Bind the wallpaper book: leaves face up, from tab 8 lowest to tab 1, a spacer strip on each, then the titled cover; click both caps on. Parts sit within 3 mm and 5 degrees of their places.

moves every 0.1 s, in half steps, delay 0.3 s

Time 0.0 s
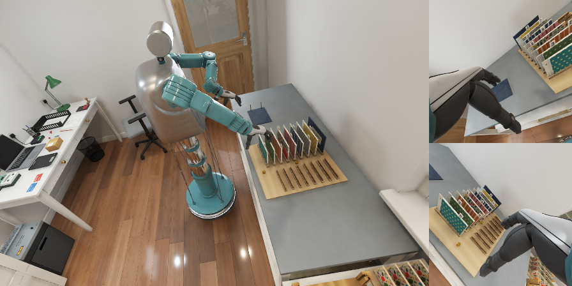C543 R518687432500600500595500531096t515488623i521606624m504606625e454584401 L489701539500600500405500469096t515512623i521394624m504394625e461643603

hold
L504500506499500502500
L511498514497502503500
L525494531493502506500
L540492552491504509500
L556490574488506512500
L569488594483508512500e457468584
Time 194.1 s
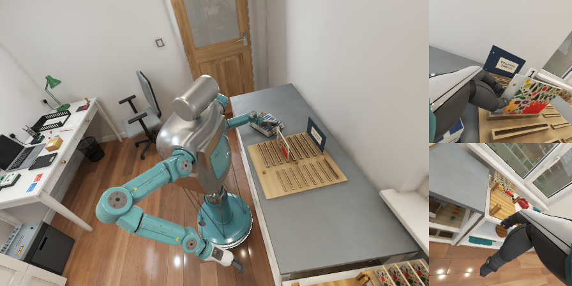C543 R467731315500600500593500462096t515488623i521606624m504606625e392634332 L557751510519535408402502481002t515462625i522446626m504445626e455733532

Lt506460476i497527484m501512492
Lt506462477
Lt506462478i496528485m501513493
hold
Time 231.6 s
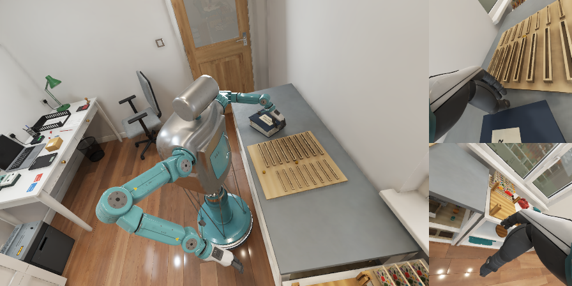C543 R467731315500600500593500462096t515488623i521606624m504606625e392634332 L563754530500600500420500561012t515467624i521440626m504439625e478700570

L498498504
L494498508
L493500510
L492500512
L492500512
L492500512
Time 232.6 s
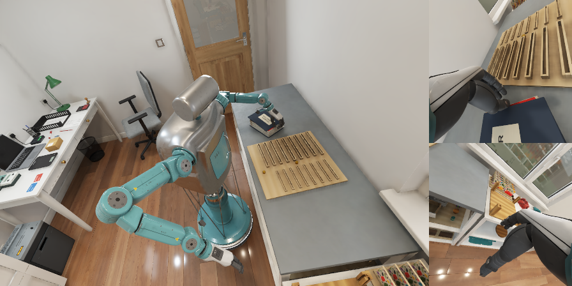C543 R467731315500600500593500462096t515488623i521606624m504606625e392634332 L561753534500600500420500560011t515466624i521440626m504439625e475700571

hold
Lt499504501
L502500496t499505501
L506498492e509492504
L508494488t499505501
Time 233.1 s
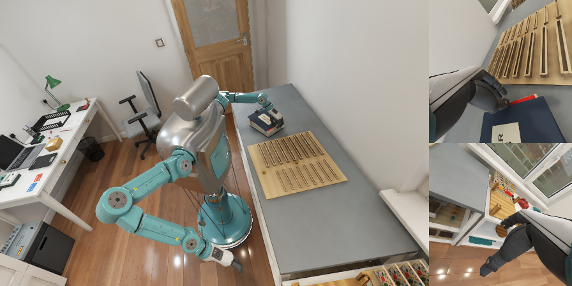C543 R467731315500600500593500462096t515488623i521606624m504606625e392634332 L561753534500600500420500560010t516465624i521440626m504439625e474700571

L506490487t500502501
Lt500499500
Lt501497500
Lt501497499
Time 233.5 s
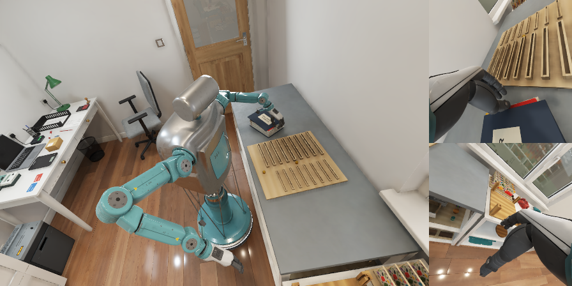C543 R467731315500600500593500462096t515488623i521606624m504606625e392634333 L562752532500600500420500560015t515470625i521440626m504439625e476699571

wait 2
L497490505
L491482514
L480480533499500502500
L467482553500500504500
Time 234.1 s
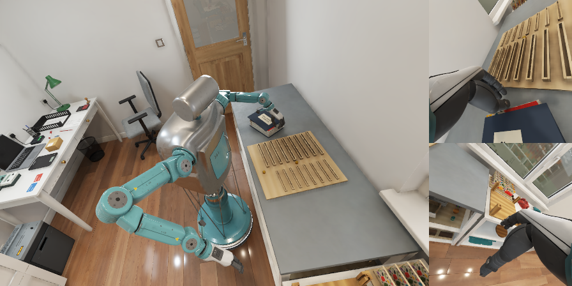C543 R467731315500600500593500462096t515488623i521606624m504606625e392634333 L562752532500600500420500560012t515466624i521440626m504439625e476698571

L451484577499500506500
L439484595
L427486605
L420490606499500502500
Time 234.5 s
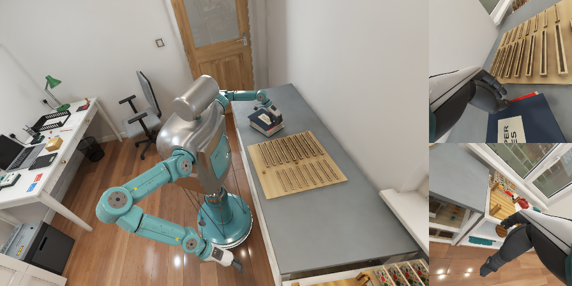C543 R467731315500600500593500462096t515488623i521606624m504606625e392634333 L556747540498600500420499560012t515466624i521440626m504439625e468698571

L416496602500500500500e437518475
L415502593501500498500e443520471
L421506580501500498500
L431506567501500498500
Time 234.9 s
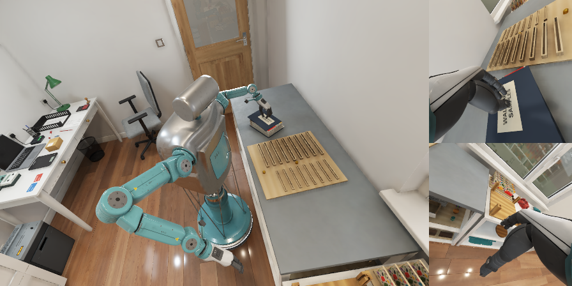C543 R467731315500600500593500462096t515488623i521606624m504606625e392634333 L541745562497600499420499560012t515466624i521440626m504439625e453699568

L444508554503500499500
L457510540503500499500e482508487
L473514525e493518486
L488514512e499518488
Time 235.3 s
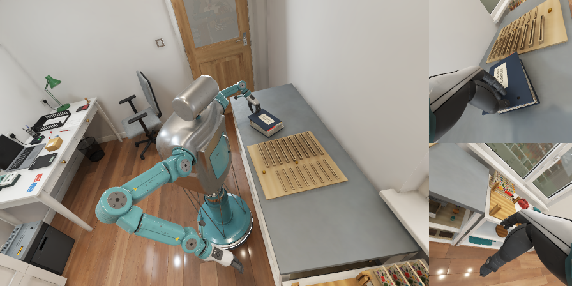C543 R467731315500600500593500462096t515488623i521606624m504606625e392634332 L525746578500600499420500560012t515466624i521440626m504439625e445701564

L496510505e503512495
hold
L500500500
hold
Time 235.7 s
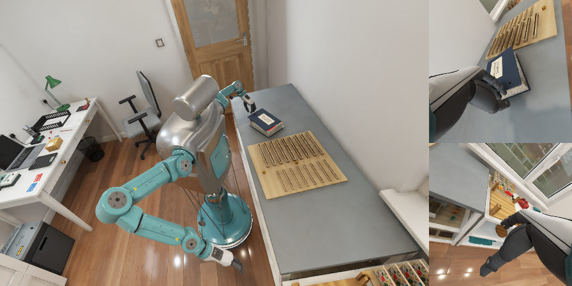C543 R467731315500600500593500462096t515488623i521606624m504606625e392634332 L520748583500600500420500560012t515466624i521440626m504439625e444704562

hold
L503500497
L505500494
L507500490
L508502488
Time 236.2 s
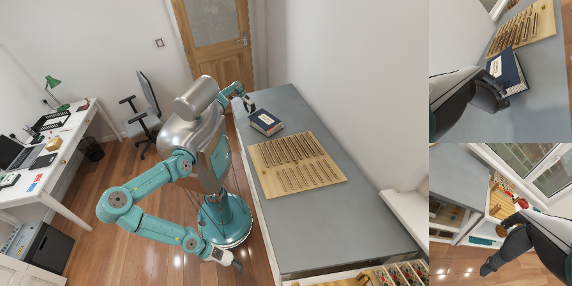C543 R467731315500600500593500462096t515488623i521606624m504606625e392634333 L520748583500600500420500560012t515466624i521440626m504439625e444704562

L509502491
L509502491i500499500
L508502493i500498500
L505500494i500497500
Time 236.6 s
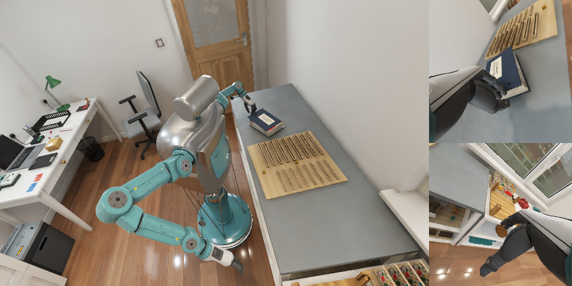C543 R467731315500600500593500462096t515488623i521606624m504606625e392634333 L521748581500600500420500560011t515466624i521441626m504439625e444704562

L504500495
hold
L501500498i500498500
hold
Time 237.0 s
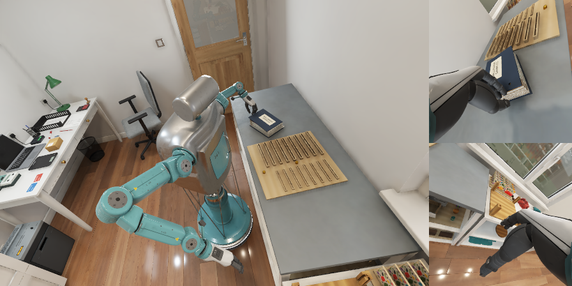C543 R467731315500600500593500462096t515488623i521606624m504606625e392634333 L523748579500600500420500560012t515466624i521440625m504439625e445705562

L496498505i500501500
L492496512i500501500
L491490514
L495488511
